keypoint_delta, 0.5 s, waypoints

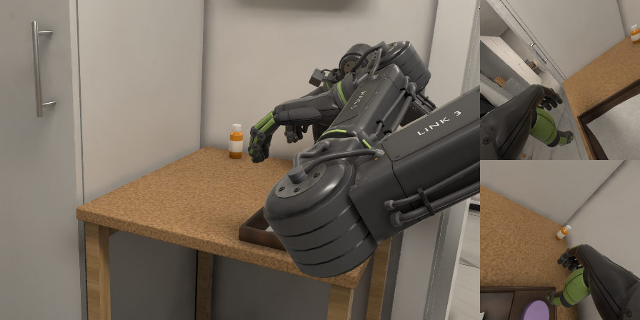R 160 300 1173, -3 100 5, -66 -6 75, 60, tips 15 9 124, 21 84 125, 4 84 125, -13 84 122, -28 86 109. L 82 238 796, -23 96 16, 87 28 -40, 60, tips 15 -9 125, 21 -85 126, 4 -84 125, -12 -84 122, -28 -87 109. Base. Camera 389, 1 29 96, 100 -5 0

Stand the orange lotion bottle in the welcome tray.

R369481624476506543471482520t500500500i500500500m500500500r500500500l500500500 L500500500t500500500i500499500m500501500r500501500l500500500 B500500500
